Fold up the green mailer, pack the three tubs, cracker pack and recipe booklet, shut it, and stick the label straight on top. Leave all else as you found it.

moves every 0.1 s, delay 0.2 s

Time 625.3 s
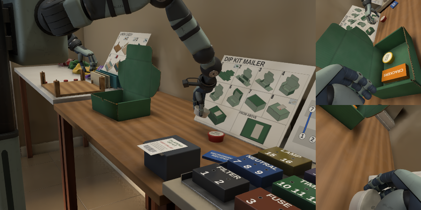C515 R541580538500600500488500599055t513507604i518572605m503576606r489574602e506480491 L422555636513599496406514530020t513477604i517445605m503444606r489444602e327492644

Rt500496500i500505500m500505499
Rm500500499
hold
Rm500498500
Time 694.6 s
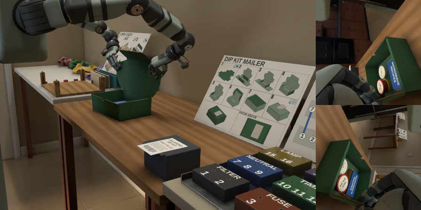C515 R504557589493585552400495495001t512531603i517542604m503549606r489555602e485484523 L456557652549585480529505595001t513471603i517461603m504454605r490450601e382484661

R498499499t502519492i499490495m500490495 L498499498t503480493i501509496m501511495
R498499499r500498500 Li501509496
hold
hold
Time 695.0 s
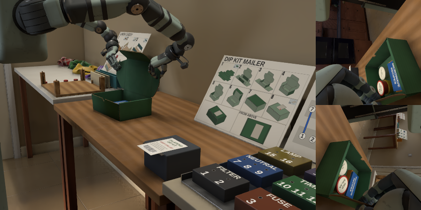C515 R503557589493585552400495495000t512532603i517542604m503548605r489553602e485484522 L455557652549585480529505595000t512472603i518462603m503456605r490452601e381484661

Rt504519492i495493497r500498500
R497499499500503501500 L498500497499498500500
R491499498500511504500 L495500492497489501500
R485499497500520507500i498491496r501498499 L491499486494480502500e471502512
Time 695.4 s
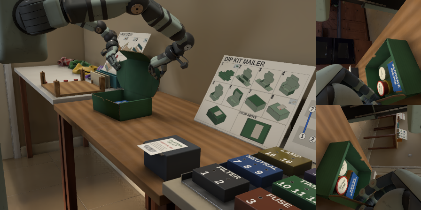C515 R503557589493585552400495495000t512531603i521540603m502547605r489551602e485484522 L455557652549585480529505595000t511472604i515462603m503456605r490452601e381484661

R482499497501524508500 L491499481492476501500t505479491e465505513
R481499499502524508500e501502467 L493500480492476500500
R481500501503524507500e499504466 L496501481492476499500
R481501503504524507500e498507467 L498501481492476498500
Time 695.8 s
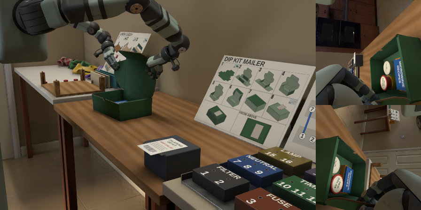C515 R499557588499584553403487519000t511531603i518540604m502546605r490550601e486483510 L453557648551585486506513599000t511472604i515462603m503458605r490452601e370484666

R480503505506524506500e497511468 L500502480493476496500t504480492i501510495m501507496
R479504507508524505500e497516472 L502503478494476494500
R479505509511523503500t505519492i499490494m501495497 L504505477494477490500
R479507509514520501500 L504507478496480486500
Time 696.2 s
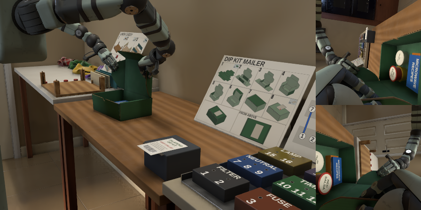C515 R492557589510582557417476550000t511532603i518541604m502545604r490549601e484485496 L452557640557582496473523593000t512470603i515461604m503458605r490452601e357490669

R479511503516513495500t505517493i498487493 L499511480502487483500
R480515496517506488500 L493514483508494480500t502483493i497513493
R483516490515499483500 L487515487513501480500
R485517488512495481500t503516493i497485492m501495498 L484516490515505483500
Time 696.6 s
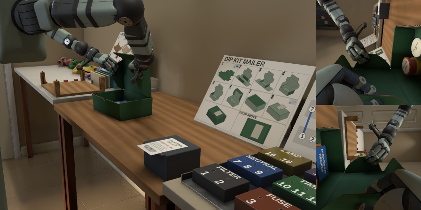C515 R484559592527570566432465565000t513534603i518544605m503544604r490549601e483494487 L453559631571570510454534582000t513469603i519459605m504458605r490452601e351499670

R490514490508493484500 L487513492513506488500e514499500
R491512494505493488500e504502512 L491510493510506492500e539479500
R493509495504494490500e510487533 L493508497509505494500e558469496
R495509494503495490500 L492508500510505495500t501483494i497515492m500505497e568471487
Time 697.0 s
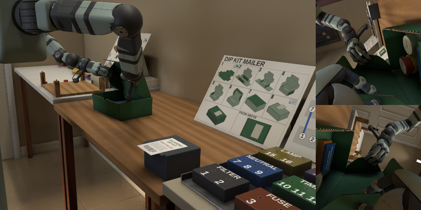C515 R479564588539549578423472557000t513533603i518543605m503544604r490549601e482501484 L448564627585549518464528589000t514470603i519459605m504459604r490452601e350505669

R497506494501496491500e509482545 L493504502509504496500e558480484
R498503496e505488532 Le531490490
Re502496514
L499499500
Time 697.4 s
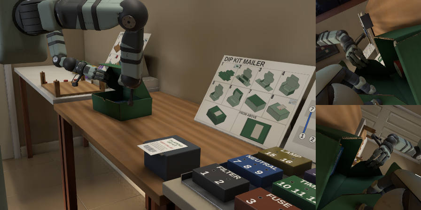C515 R478567586540540582416481551000t513533603i518543604m504544604r490549601e486495498 L445567627589541518472518594000t514470603i518459605m503459604r490452601e374494665

R498501499500499500500
Li498516491
hold
Rt504515494m500496498
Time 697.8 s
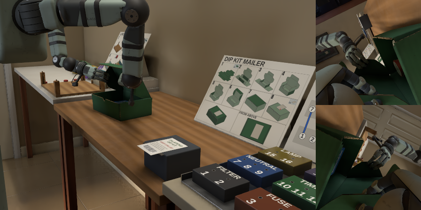C515 R478566586540540582415482550000t513533603i518543604m504544604r490549601e486493501 L445567627590540519473518595000t514469603i518459605m503459605r490452601e376493665

Rt502507498i499493497m500498499
Rt500499500i500501500m501500500
Rm500501500r500501500
Ri500501500
Rt501500500i500501500m500501500r500502500
Rt501499500i500502500m500502500r500503500
Rt501495500i500506500m500506500r500506500 Lt501484494i498517491m501505498
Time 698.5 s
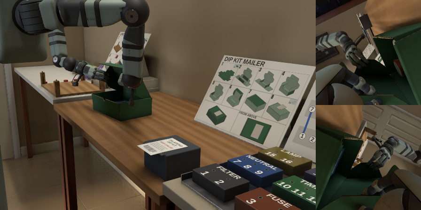C515 R478567586540540583415482550002t512530603i518545605m504545604r490550601e486493501 L445567627590540518473518595000t514470603i517459604m503459605r490452601e376493665

Rt501489500i500511500m500511500r500510501
Rt501484501i500514501m500512501r500511501
Rt501480500i500514501m500513501r500512501
Rt501484500i500513500m500514500r499512501
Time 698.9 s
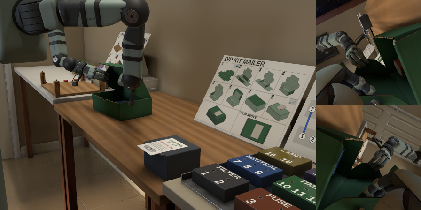C515 R478567585540540583415482550012t512525603i518550605m504550604r490556601e486493501 L445567627590540518473518595000t513470603i518459605m504459605r490452601e376493665

Rt500488500i500513500m500514500r499513500
Rt500492501i500512500m500513500r499513500
Ri500510500m500510500r500510500
Rt500498500r500505500
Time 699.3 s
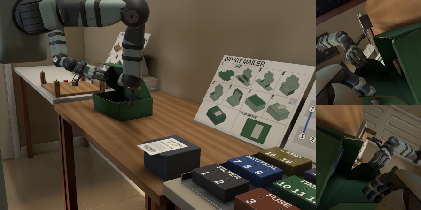C515 R478567586540540583415482549048t513506604i518567605m504567605r490570602e486493501 L445567627590540518473518595000t513470604i518460604m504459605r490452601e376493665

Rr500501500
Rr500498500
hold
Rr500498500
hold
R492500493498504504500
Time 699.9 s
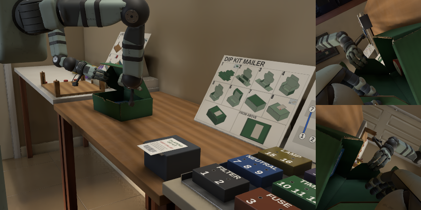C515 R478567586540540583415482549062t513502604i518576605m504577605r489578602e486493501 L445567627590540518473518595000t513470604i518460604m504459605r490452601e376493665

R482502484496509512500 Lt502483494i498517490
R482500474494512517500
R491496467493513519500
R504490463493513519500
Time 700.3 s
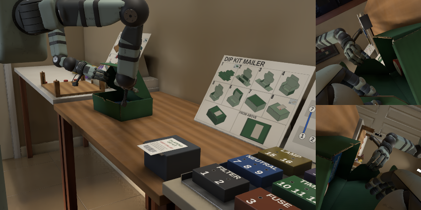C515 R473568581541548577422475557062t513502604i518576605m504577605r489577602e486493498 L445567627590540518473518595000t513470604i518460604m504459605r490452601e376493665

R516485461493513519500
R520478470492512519500
R517473484490511521500
R512469497488511522500
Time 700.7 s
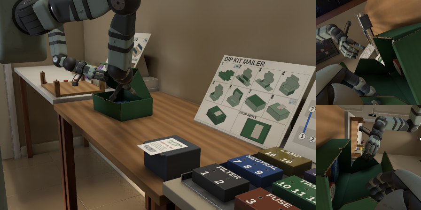C515 R476563565539567563444463574062t513502604i518576605m504577605r489577602e481485483 L445567627590540518473518595000t513471604i517461604m504459605r490452601e376493665

R509465506487511522500
R507465509487511522500 Lt504483494
R507465510487512522500 L499500500
R504468512488512521500
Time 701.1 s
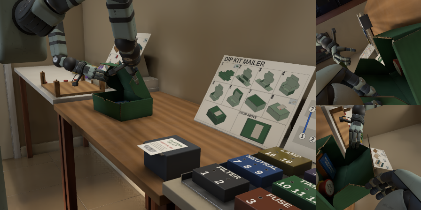C515 R481551564523586545469463587062t513502604i518576605m504577605r489577602e474465483 L445567627590540518473518595000t513470604i517461604m504459605r490452601e376493665

R500472516489511519500
R490481526491509513500
R479490537493506504500
R470498543494504498500
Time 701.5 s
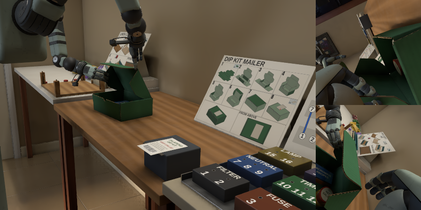C515 R482539569503596527493473596062t513502604i518576605m504577605r489577602e465448492 L445567627590540518473518595000t513471604i517461604m504459605r490452601e376493665

R467501545495503496500
R467503545496503496500
R468504543496503496500
R468504543496503495500
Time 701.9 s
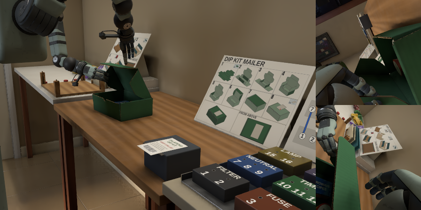C515 R470539587506598518499482598062t513502604i518576605m504577605r489577602e461440511 L445567627590540518473518595000t513470604i517460604m504459605r490452601e376493665

R467504544496503495500
R474503533
R488501514500501499500
hold
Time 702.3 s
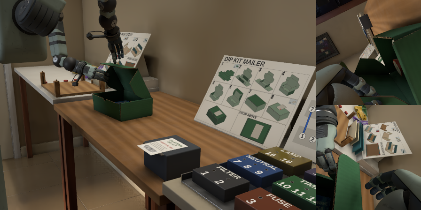C515 R458541606513598511502489599062t513502604i518576605m504577605r489577602e448437536 L445567627590540518473518595000t513470604i517460604m504459605r490452601e376493665

hold
hold
hold
hold
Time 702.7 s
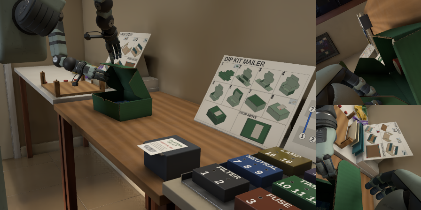C515 R456541607514598511502488599062t513502604i518576605m504577605r489577602e445437540 L445567627590540518473518595000t513470604i517460604m504459605r490452601e376493665

hold
R501499498
hold
hold
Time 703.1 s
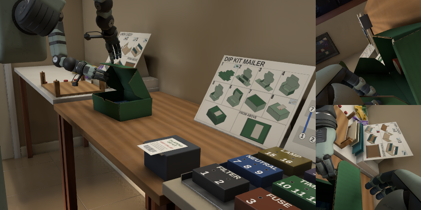C515 R456541607514598511502488599062t513502604i518576605m504577605r489577602e445437540 L445567627590540518473518595000t513470604i517460604m504459605r490452601e376493665

R501500499 Lt504484494m500504497
R506503500500498499500 Lt502492498i499508496m500502499
R511506501500497498500 Lt500501500i500499500m500500501
R509505500 Lm500499500r500499500
R504502499500499499500
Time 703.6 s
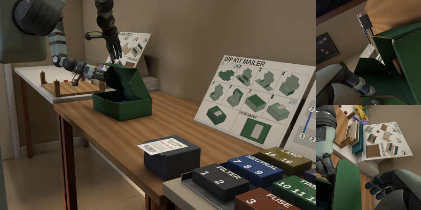C515 R458541607514598511501488599062t513502604i518576605m504577605r489577602e447437540 L445567627590540518473518595000t513471604i517460604m504458605r490452601e376493665

Lt501501500i501500500m500499499r500498500
Lt501501500i500499500m500498500r500497500
Lt501505500i500493500m500494500r500494500
L498499497499499501500t500510500i500485501m500487500r500490501
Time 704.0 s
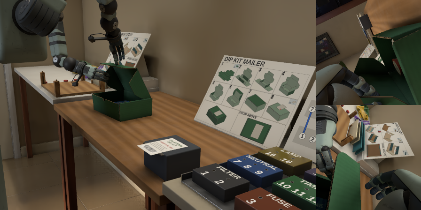C515 R460543608515598512499488599062t513502604i518576605m504577605r489577602e448439540 L445567627590540518473518595002t512473604i517458605m504457605r490451601e376493665

L488499490493495504500t500511500i500484500r500488501
Rt500500501 L476498485487490509500t500512500i500485501m499486500r500487501
L467496492484487511500t500511500i500487500m499487500r500488501
L464492504483486512500t500511500i500488500m499486500r500487500
